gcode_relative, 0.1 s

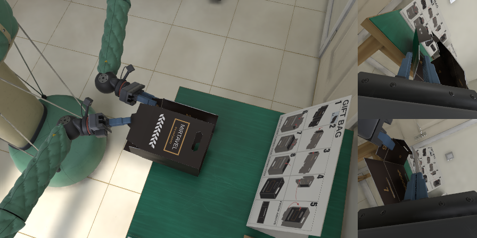R 606 -72 889, 93 35 6, -1 -16 99, 1. L 663 45 838, 99 -16 0, -12 -73 67, 24. Base. Camera 946 -469 1969, -14 38 -91, 96 27 -4

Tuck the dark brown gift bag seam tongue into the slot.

T1 G91 G1 X0.0 Y0.0 Z0.0 A0.0 B0.0 C0.0 S0.0
T2 G91 G1 X7.3 Y-1.0 Z-0.3 A-0.1 B0.0 C1.1 S24.1
